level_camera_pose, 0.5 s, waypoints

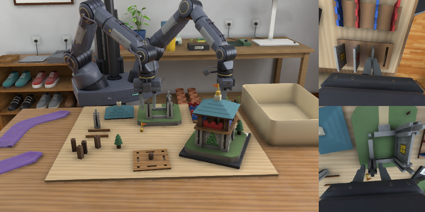R -56 501 1199, 1 100 -2, 100 -1 2, 39. L 284 527 1307, 0 100 0, -2 0 100, 5. Base. Camera 588, -1 38 92, 100 2 0
R486625550501600498600499502039 L571632577500600500498500600005 B500500500

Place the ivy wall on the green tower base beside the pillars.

R484613549501600498600499503040 L568620576500600500498500600000
